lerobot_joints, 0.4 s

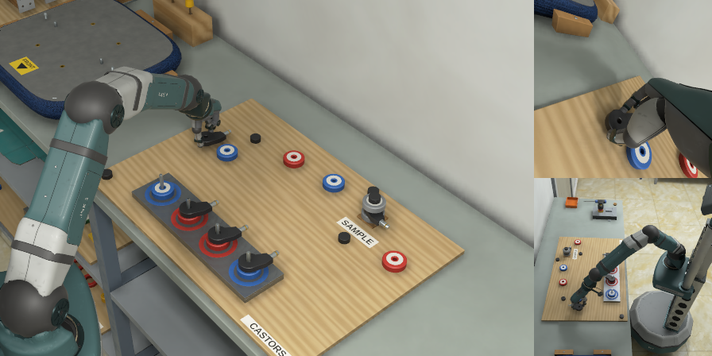R joints -50 41 83 19 4, 481 535 35, -3 3 -100, 68 73 0, 20, tips 15 22 124, 15 70 125, 7 44 68. Torso joints 478. Base. Camera 174 -992 1264, 22 72 -66, 96 -29 0
{"j1.pos": -50.3, "j2.pos": 41.2, "j3.pos": 83.2, "j4.pos": 18.5, "j5.pos": 4.5, "grip.pos": 21, "thumb_x.pos": 15.3, "thumb_y.pos": 21.9, "thumb_z.pos": 124.2, "index_x.pos": 15.5, "index_y.pos": 70.2, "index_z.pos": 125.3, "middle_x.pos": 6.6, "middle_y.pos": 43.8, "middle_z.pos": 68.0, "t1.pos": 478.1, "forward.pos": 0.0, "left.pos": 0.0, "turn_left.pos": 0.0}

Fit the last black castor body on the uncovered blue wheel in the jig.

{"j1.pos": -50.5, "j2.pos": 27.5, "j3.pos": 99.4, "j4.pos": 16.1, "j5.pos": 4.6, "grip.pos": 6, "thumb_x.pos": 16.3, "thumb_y.pos": 40.9, "thumb_z.pos": 120.3, "index_x.pos": 17.5, "index_y.pos": 51.2, "index_z.pos": 120.3, "middle_x.pos": 6.6, "middle_y.pos": 43.8, "middle_z.pos": 63.6, "t1.pos": 478.1, "forward.pos": 0.1, "left.pos": 0.0, "turn_left.pos": 0.0}
